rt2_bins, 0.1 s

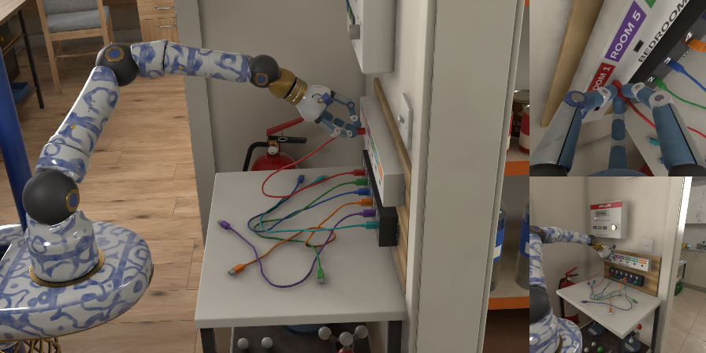R 700 264 1079, 81 1 -59, -59 -2 -81, 8, tips 0 -9 146, 11 8 147, -10 7 147. Base. Camera 553 -1216 1763, -4 88 -48, 100 1 -6

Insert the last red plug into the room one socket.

0 128 128 128 128 128 128 255 128 128 128 127 127 128 128 128 128 128 128 128
